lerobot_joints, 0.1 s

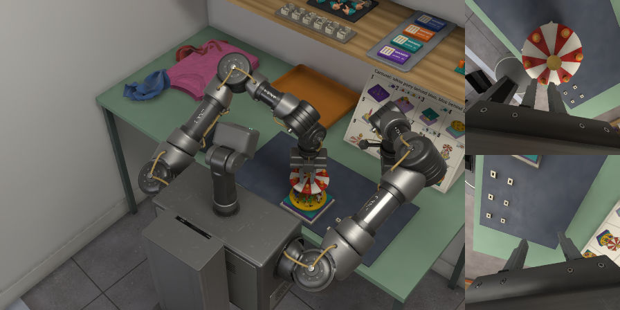R joints 118 17 -123 83 -69 30 -146, 595 -199 157, 0 0 -100, 87 50 -1, 60. L joints 122 0 -104 105 -68 27 49, 434 -7 182, 0 0 -100, 55 -84 0, 22. Torso joints 627. Base. Camera -653 -635 1566, 53 46 -71, 61 -79 -5
{"right_j1.pos": 118.1, "right_j2.pos": 16.8, "right_j3.pos": -123.3, "right_j4.pos": 83.0, "right_j5.pos": -69.2, "right_j6.pos": 29.7, "right_j7.pos": -146.5, "right_grip.pos": 55, "left_j1.pos": 121.6, "left_j2.pos": -0.1, "left_j3.pos": -104.0, "left_j4.pos": 104.8, "left_j5.pos": -67.8, "left_j6.pos": 26.9, "left_j7.pos": 49.4, "left_grip.pos": 20, "t1.pos": 626.7, "forward.pos": 0.0, "left.pos": 0.0, "turn_left.pos": 0.0}

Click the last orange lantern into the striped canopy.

{"right_j1.pos": 118.1, "right_j2.pos": 16.7, "right_j3.pos": -123.4, "right_j4.pos": 82.8, "right_j5.pos": -69.2, "right_j6.pos": 29.8, "right_j7.pos": -146.5, "right_grip.pos": 55, "left_j1.pos": 126.1, "left_j2.pos": 3.7, "left_j3.pos": -104.1, "left_j4.pos": 104.8, "left_j5.pos": -68.8, "left_j6.pos": 31.9, "left_j7.pos": 45.7, "left_grip.pos": 20, "t1.pos": 626.4, "forward.pos": 0.0, "left.pos": 0.0, "turn_left.pos": 0.0}
